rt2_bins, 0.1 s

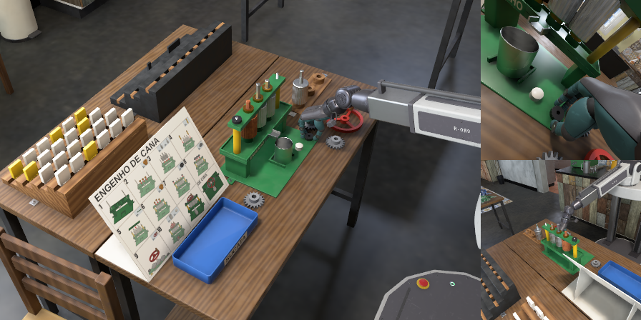R 707 -153 25, 0 0 -100, 100 -3 0, 26, tips 14 27 123, 25 68 123, 6 67 123, -7 29 65, -17 31 57. Base. Camera 215 1208 1324, 35 -62 -70, -87 -49 0

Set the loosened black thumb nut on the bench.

0 129 130 140 128 128 125 147 128 127 128 128 129 128 128 129 128 128 128 131 128 128 132 128 128 128
